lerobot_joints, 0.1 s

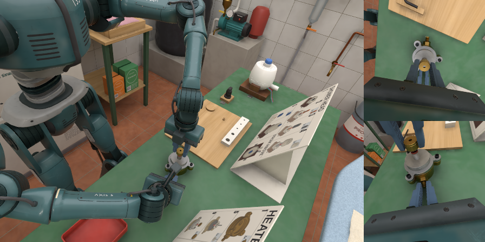R joints 49 23 -68 63 -71 59 -83, 496 -10 18, -10 79 -60, 99 13 0, 11. L joints 95 15 -118 83 -81 64 154, 485 54 90, 0 0 -100, 100 -3 0, 26. Torso joints 455. Base. Camera 640 -383 652, -26 68 -68, 88 46 12
{"right_j1.pos": 48.8, "right_j2.pos": 23.3, "right_j3.pos": -67.6, "right_j4.pos": 63.3, "right_j5.pos": -70.6, "right_j6.pos": 58.7, "right_j7.pos": -82.9, "right_grip.pos": 10, "left_j1.pos": 95.1, "left_j2.pos": 14.8, "left_j3.pos": -118.4, "left_j4.pos": 83.5, "left_j5.pos": -81.3, "left_j6.pos": 63.9, "left_j7.pos": 153.9, "left_grip.pos": 24, "t1.pos": 454.6, "forward.pos": 0.0, "left.pos": 0.0, "turn_left.pos": 0.0}

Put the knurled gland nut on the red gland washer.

{"right_j1.pos": 48.9, "right_j2.pos": 23.3, "right_j3.pos": -67.6, "right_j4.pos": 63.3, "right_j5.pos": -70.6, "right_j6.pos": 58.8, "right_j7.pos": -83.0, "right_grip.pos": 0, "left_j1.pos": 94.8, "left_j2.pos": 14.6, "left_j3.pos": -118.5, "left_j4.pos": 83.2, "left_j5.pos": -81.5, "left_j6.pos": 63.7, "left_j7.pos": 153.9, "left_grip.pos": 12, "t1.pos": 454.6, "forward.pos": 0.0, "left.pos": 0.0, "turn_left.pos": 0.0}
